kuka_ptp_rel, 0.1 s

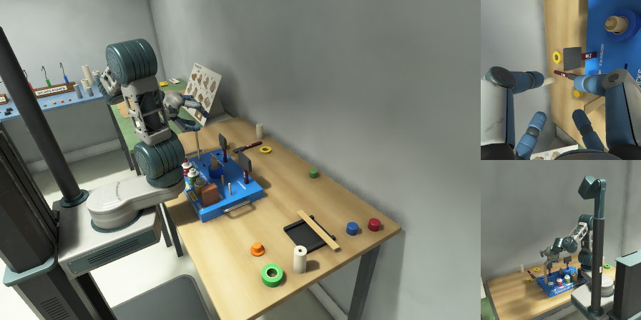R joints 6 -113 -5 132 74 43 -84, 423 206 241, 75 -3 -66, -44 72 -53, 64, tips 0 -45 157, 38 0 156, 0 38 157, -45 0 157. Torso joints 573. Base. Camera 132 -776 676, 35 77 -53, 88 -46 -8

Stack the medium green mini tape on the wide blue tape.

PTP_REL {A1 2.30, A2 3.47, A3 -1.33, A4 -0.80, A5 -2.11, A6 0.62, A7 -1.87}
GRIP(68.0)
SET_ring({ring_x 1.4, ring_y 0.0, ring_z -0.3})
